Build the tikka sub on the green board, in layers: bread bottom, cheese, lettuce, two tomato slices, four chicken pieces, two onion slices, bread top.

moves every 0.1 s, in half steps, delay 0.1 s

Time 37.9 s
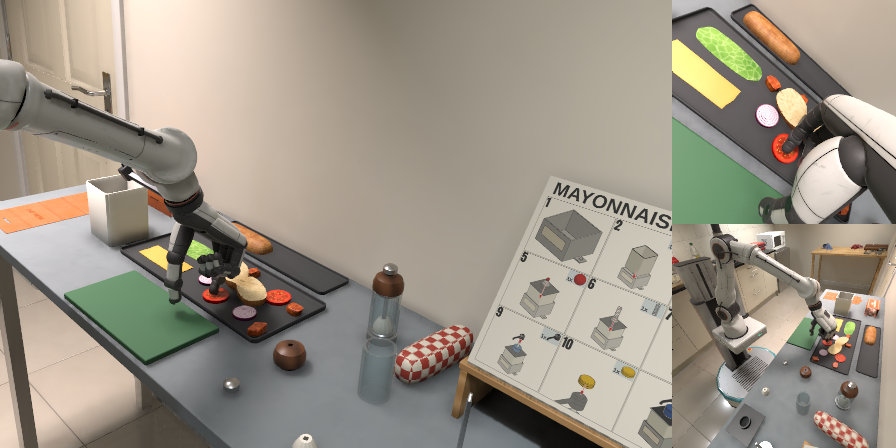C523 R441647502487598484562520575046t521520677i521613678m509562605r486557594l470555585e381538403

R490468494
R496456496
R498458498
R500474498
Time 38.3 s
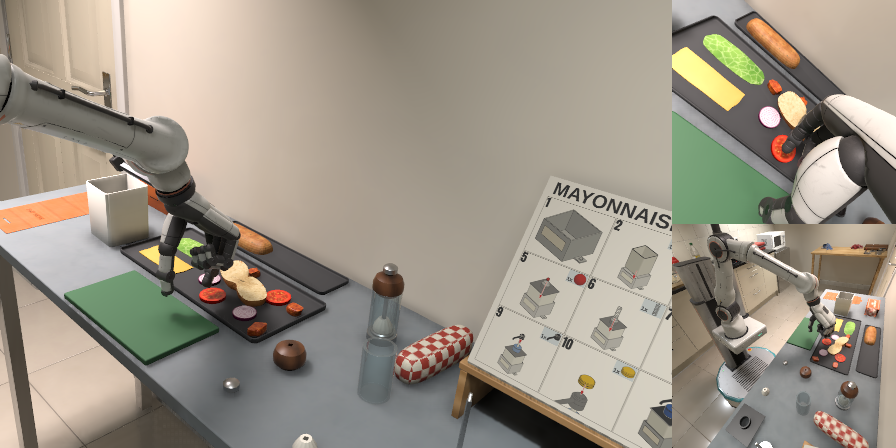C523 R438642501487598484562520576046t521520677i521613678m509562605r486557594l470555585e379537400

hold
R500498498
R500498498
R504498500502500500500t500501499i500497496
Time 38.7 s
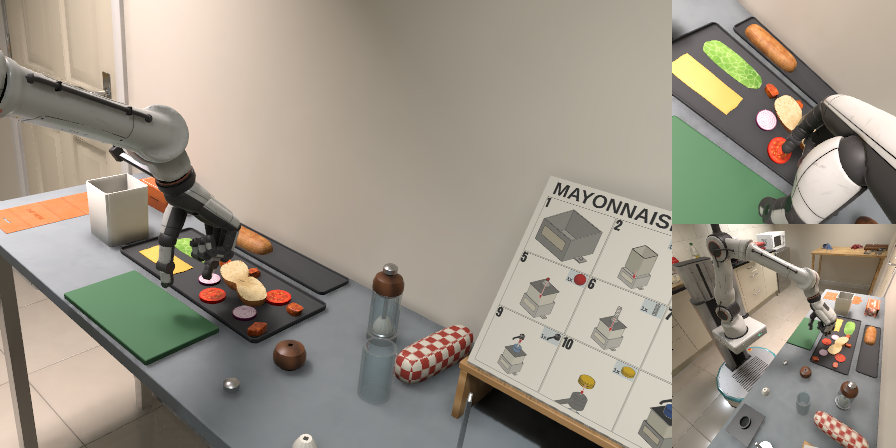C523 R438639501487598484562521576046t521520677i521613678m509562605r486557594l470555585e378537399

R520504514504500496500t501505491i501492485
R536510530508500494500t502510483i502489480
R548514540512498492500t500506486i501494488
R554514542514498490500t500502492i501497494
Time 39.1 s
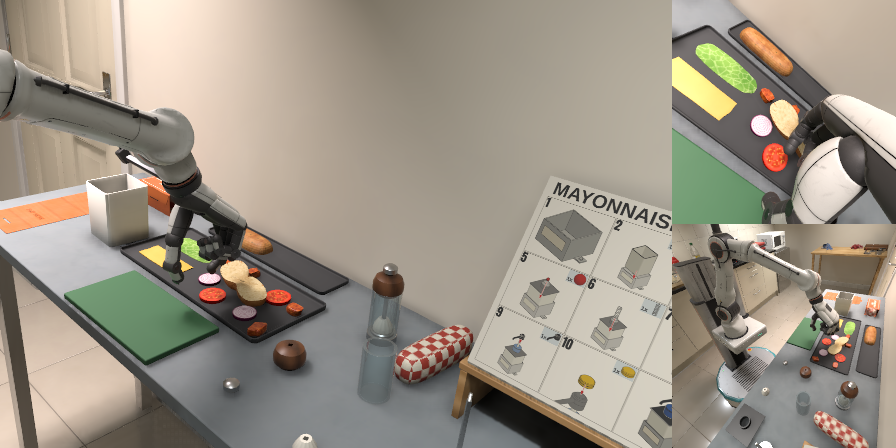C523 R443640505489599487563517576034t523527667i523603663m509562605r486557594l470555585e380538402

R556516546514500488500t500504493i499501501
R556518546514500488500t501504496i500499498
R550522540514498490500
R540526532512498492500t501501499
